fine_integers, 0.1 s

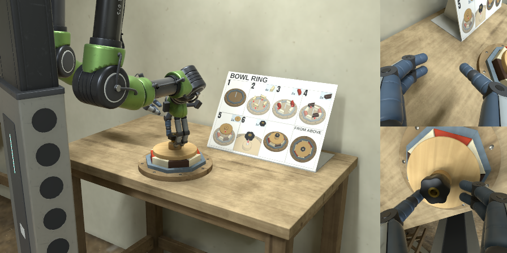R 316 -37 108, 2 17 -98, -10 -98 -18, 56, tips 0 -40 146, 12 33 146, -12 33 146. L 400 220 133, 71 -41 -57, -50 -87 0, 52, tips 0 35 145, 12 -34 147, -12 -34 146. Base. Camera -436 -1231 600, 54 79 -31, 83 -56 0
31620,-3729,10779,-29619,1517,-153,5589,0,-3979,14621,1151,3306,14609,-1152,3334,14614,40009,22000,13269,25063,-6713,13096,5186,0,3504,14533,1152,-3389,14658,-1151,-3396,14645,0,0,0

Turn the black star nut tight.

34771,-6083,10736,-29663,608,-52,4361,0,-3707,14594,1151,3283,14613,-1151,3330,14619,40246,22024,13162,25077,-6711,13060,5219,0,3493,14538,1152,-3423,14663,-1152,-3430,14650,17,10,0
